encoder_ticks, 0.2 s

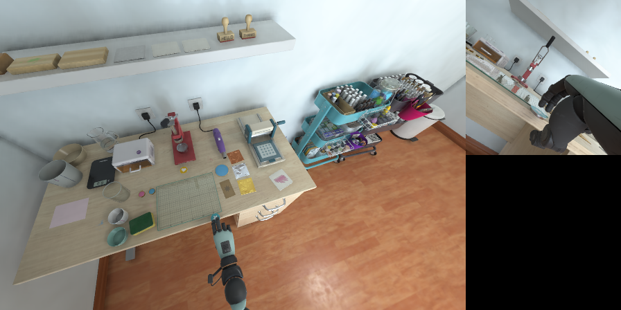R joints -1 -28 102 1 6 0, 388 16 740, 70 0 -72, 72 0 70, 42, tips 15 18 124, 23 75 125, 5 75 125, -11 40 66, -27 37 60. Torso joints 236. Base. Head -17 57. Camera 266 -21 1508, 52 -16 -84, -30 -96 0
2034,1734,3213,2063,2121,2052,42,15,18,124,23,75,125,5,75,125,-11,40,66,-27,37,60,236,0,0,2048,1853,2701

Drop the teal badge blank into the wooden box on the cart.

2038,1767,3121,2061,2272,2054,42,15,18,124,23,75,125,5,75,125,-11,40,66,-27,37,60,236,0,0,2048,1853,2701
